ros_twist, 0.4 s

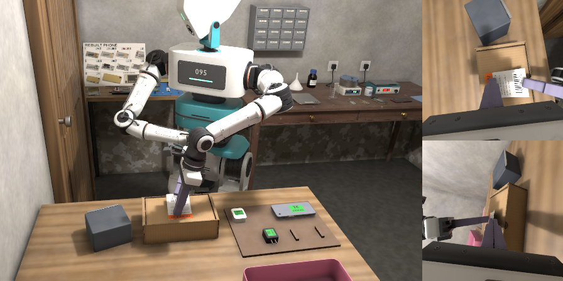R 523 79 98, 93 16 -32, -29 -17 -94, 0. L 607 118 91, 13 -22 -97, -85 -52 0, 0. Base. Camera 1514 541 818, -85 -30 -43, -35 93 4

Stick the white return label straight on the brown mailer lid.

right_twist: {linear: {x: 0.000, y: 0.000, z: -0.002}, angular: {x: 0.00, y: -0.01, z: 0.00}}
right_gripper: {position: 0.015}
left_twist: {linear: {x: 0.000, y: -0.001, z: -0.001}, angular: {x: 0.00, y: 0.01, z: -0.02}}
left_gripper: {position: 0.000}
cmd_vel: {linear: {x: 0.000, y: 0.000}, angular: {z: 0.000}}
